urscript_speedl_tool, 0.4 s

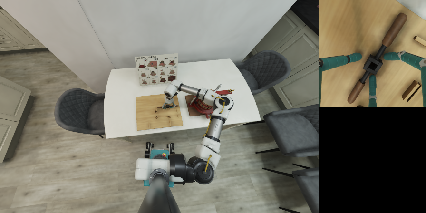R 77 987 419, 0 100 0, 11 0 -99, 50, tips 0 -31 200, 27 16 199, -27 15 199. Base. Camera 1772, 0 92 39, 100 0 0

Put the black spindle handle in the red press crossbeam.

speedl(in_tool([0.000, 0.000, 0.000, 0.00, 0.00, 0.00]), a=5)
rq_move(213)
set_thumb([0.000, 0.032, 0.000])
set_index([-0.027, -0.016, 0.000])
set_middle([0.027, -0.016, 0.000])
set_base([0.000, 0.000, 0.000])
